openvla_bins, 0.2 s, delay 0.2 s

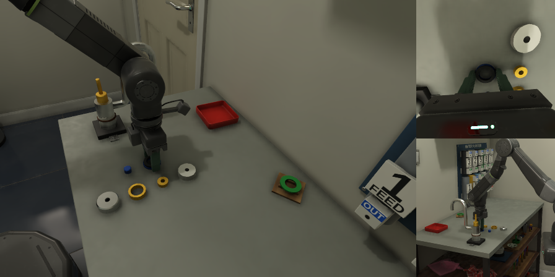R -146 55 632, -7 75 66, 50 60 -63, 45. Base. Camera 481, 7 -75 -66

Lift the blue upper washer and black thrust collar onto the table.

128 128 128 128 128 128 134 128 128 128
